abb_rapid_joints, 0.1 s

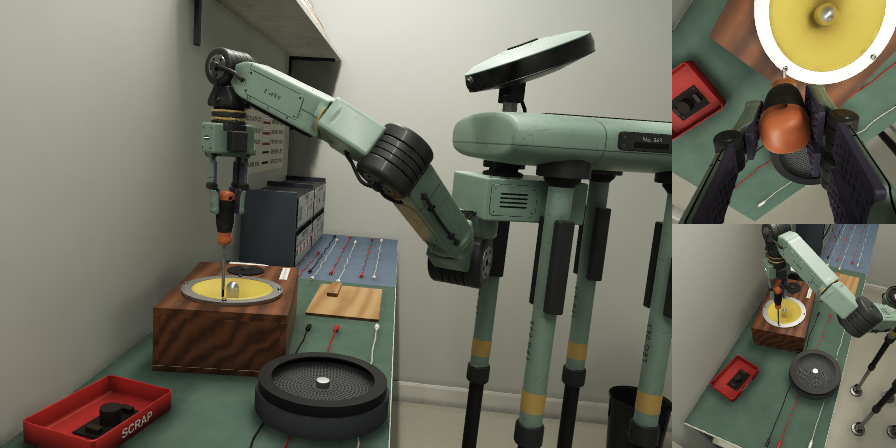R joints -54 122 71 83 59 110 19, 705 40 324, 0 0 -100, -85 -52 0, 31. Torso joints 612. Base. Camera 615 1114 462, -11 -98 -15, -99 10 7
MoveAbsJ [-54.5,121.6,70.8,82.6,59.2,110.1,19.2], vmax, fine, tool0;
g_MoveTo 31.3;
Set_torso [611.6];
Set_base [0.0,0.0,0.0];

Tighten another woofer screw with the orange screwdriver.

MoveAbsJ [-54.9,122.6,71.9,82.3,58.3,109.4,-9.8], vmax, fine, tool0;
g_MoveTo 0.0;
